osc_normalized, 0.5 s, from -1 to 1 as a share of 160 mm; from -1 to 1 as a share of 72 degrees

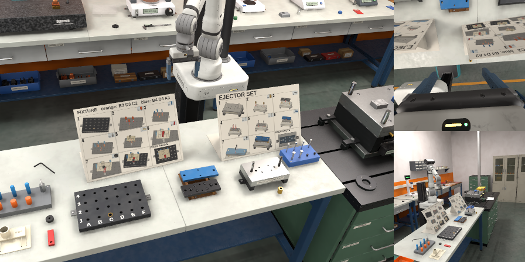R 349 -240 344, 0 0 -100, 0 -100 0, 110. Base. Camera 1633 -710 1150, -71 31 -63, 34 94 8

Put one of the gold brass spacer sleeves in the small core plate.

[0.004, 0.004, 0.002, 0.000, 0.000, 0.000, -1.00, 0.037, 0.006, -0.019]
